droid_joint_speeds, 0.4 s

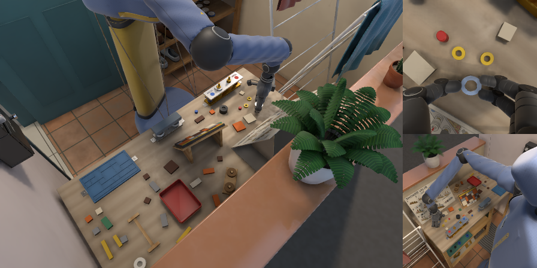R joints 82 37 -113 100 -66 -12 58, 701 -217 3, 0 -3 -100, -7 100 -3, 32, tips 0 -27 158, 15 27 160, -15 27 160. Torso joints 810. Base. Camera 721 -1112 1009, -19 51 -84, 93 36 1

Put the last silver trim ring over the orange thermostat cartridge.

[0.17, 0.05, -0.03, 0.32, -0.11, -0.01, -0.08, 0.89, 0.000, 0.000, 0.000, 0.000, 0.000, 0.000, 0.000, 0.000, 0.000, -0.005, 0.000, 0.000, 0.000]
